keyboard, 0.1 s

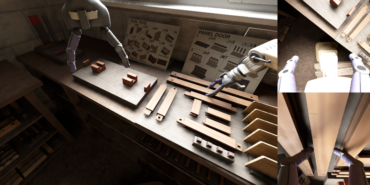R 399 466 482, -38 90 21, -50 -1 -87, 49, tips 0 -34 146, 0 31 146. L -109 175 287, 0 100 0, 99 0 14, 126, tips 0 75 146, 0 -74 147. Base. Head -8 44. Camera 501, 0 70 71, 100 0 0

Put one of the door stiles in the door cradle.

R> f1 z3
